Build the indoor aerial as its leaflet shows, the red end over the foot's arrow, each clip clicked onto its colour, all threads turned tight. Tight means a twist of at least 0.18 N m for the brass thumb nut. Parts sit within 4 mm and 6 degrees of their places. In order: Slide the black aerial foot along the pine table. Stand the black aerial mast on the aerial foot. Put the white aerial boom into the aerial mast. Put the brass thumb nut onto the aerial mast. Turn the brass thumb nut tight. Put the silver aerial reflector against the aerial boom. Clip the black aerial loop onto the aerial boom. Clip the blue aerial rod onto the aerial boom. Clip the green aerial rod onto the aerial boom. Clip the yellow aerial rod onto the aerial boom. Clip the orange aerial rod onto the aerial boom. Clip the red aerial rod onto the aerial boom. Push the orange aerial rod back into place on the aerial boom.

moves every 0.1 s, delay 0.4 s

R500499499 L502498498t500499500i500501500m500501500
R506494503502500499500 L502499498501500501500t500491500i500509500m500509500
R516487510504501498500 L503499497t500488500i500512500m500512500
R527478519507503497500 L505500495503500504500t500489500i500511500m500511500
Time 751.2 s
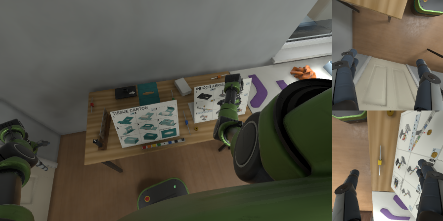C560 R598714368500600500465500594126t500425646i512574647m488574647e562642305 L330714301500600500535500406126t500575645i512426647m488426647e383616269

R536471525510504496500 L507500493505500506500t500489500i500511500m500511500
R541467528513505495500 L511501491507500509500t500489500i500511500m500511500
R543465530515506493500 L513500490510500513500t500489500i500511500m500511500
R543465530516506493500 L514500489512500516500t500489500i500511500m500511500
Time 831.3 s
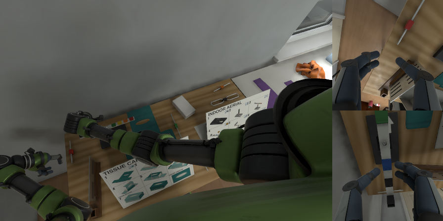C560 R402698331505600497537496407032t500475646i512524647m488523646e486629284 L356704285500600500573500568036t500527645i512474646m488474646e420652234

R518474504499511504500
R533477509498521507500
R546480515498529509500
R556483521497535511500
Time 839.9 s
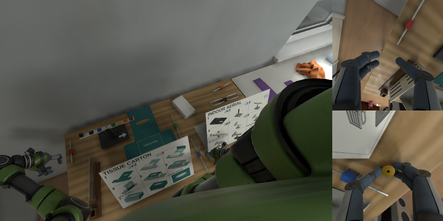C560 R569732296500600500588500452022t500480645i512519646m488520646e517649242 L355704285500600500573500568036t500527645i512474646m488474646e419652234

R500484499t500508498m500492498
R501489499t500510497i500492498m500491498
Rt500512496i500491497m500490497
Rt500513495i500490497m500488496
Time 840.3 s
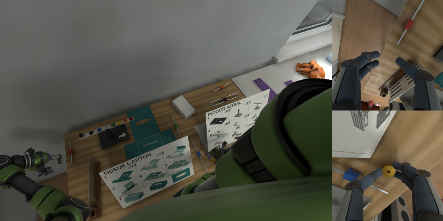C560 R569729296500600500588500452020t500482644i512518646m488519646e517649242 L355704285500600500573500568036t500527645i512474646m488474646e419652234

hold
Ri500489497
hold
hold
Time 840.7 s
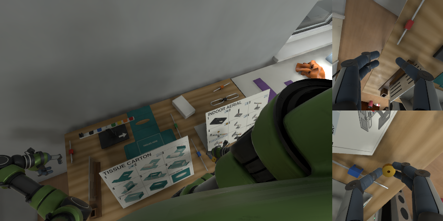C560 R569726296500600500588500452020t500482644i512518646m488519646e516648241 L355704285500600500573500568036t500527645i512474646m488474646e419652234

hold
R501500500
hold
hold
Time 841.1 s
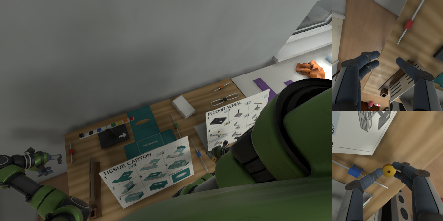C560 R569726296500600500588500452019t500482644i512518646m488519646e516648241 L355704285500600500573500568036t500527645i512474646m488474646e419652234

R503488507
R504474515498499500500
R503458526497499500500
R500449532496499500500
R493444536496498501500
R486442536497497501500
R477443534497497501500
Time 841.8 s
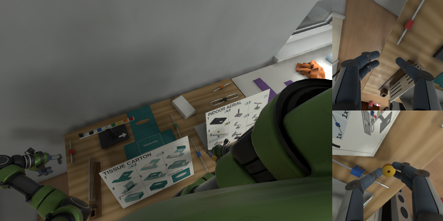C560 R570723298500600499588500452019t500482644i512518646m488519646e517648241 L355704285500600500573500568036t500527645i512474646m488474646e419652234

R471445531498496501500
R463448528498496501500
R456452525498494502500
R450457522499493502500
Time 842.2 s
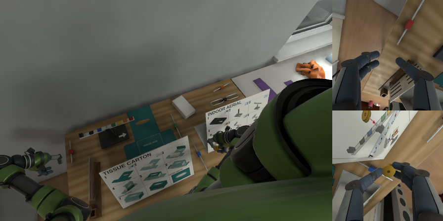C560 R568705309500600495589498454019t500482644i512518646m488519646e526651240 L355704285500600500573500568036t500527645i512474646m488474646e419652234

R445462519499492503500
R440468515500491503500
R436475513500489504500
R433483512500487504500
